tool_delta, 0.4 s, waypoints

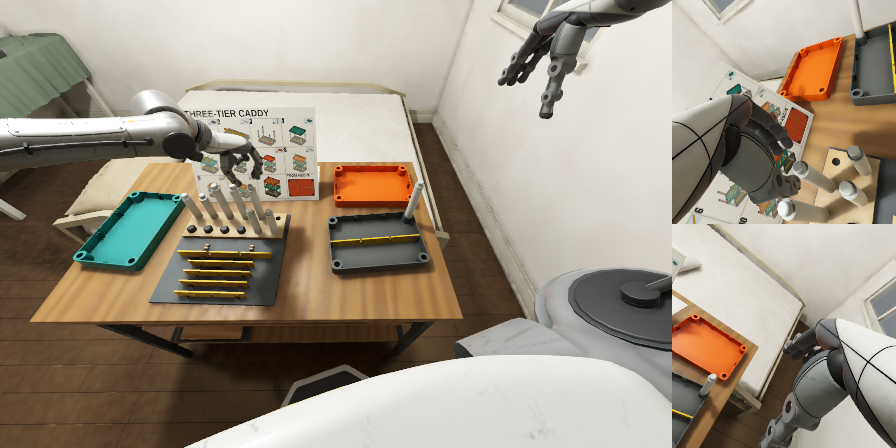R 323 184 432, 0 100 0, 1 0 100, 104, tips 9 -10 133, 25 112 135, 6 113 135, -11 113 131. L -242 435 502, 0 100 0, -71 0 -70, 34, tips 14 -25 134, 25 -76 135, 6 -76 135, -11 -44 71. Base. Head -17 52. Camera 627, 0 79 62, 100 0 0

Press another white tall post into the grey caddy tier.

R500500500500500499500i500500500m500500500r500500500 L500500520500500501501t500500499i500500500r500501500 B500500500
